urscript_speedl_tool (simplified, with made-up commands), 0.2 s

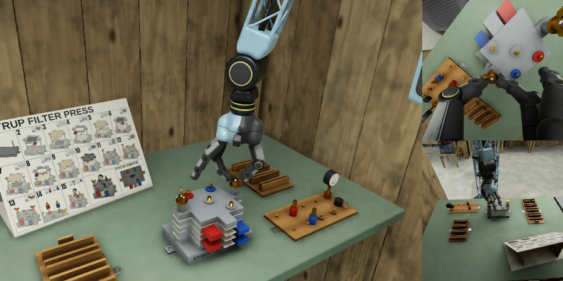R 90 461 829, -1 100 0, -98 -1 21, 15, tips 0 -21 175, 30 101 173, 0 18 177, -30 98 175. Base. Camera 1481, 2 40 91, 100 -6 0

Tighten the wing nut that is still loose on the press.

speedl(in_tool([0.000, 0.000, 0.000, 0.00, -0.01, 0.66]), a=5)
rq_move(254)
set_thumb([0.000, 0.000, 0.000])
set_index([0.000, -0.013, 0.005])
set_middle([0.000, 0.000, 0.000])
set_ring([0.000, -0.006, 0.001])
set_base([0.000, 0.000, 0.00])
